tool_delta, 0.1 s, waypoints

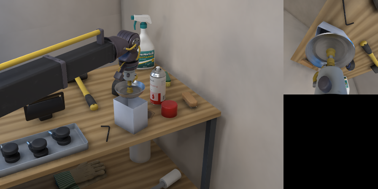R -51 649 1144, 0 100 0, -99 0 11, 0. Camera 794, -1 50 87, 100 1 0

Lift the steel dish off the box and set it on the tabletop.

R500500498
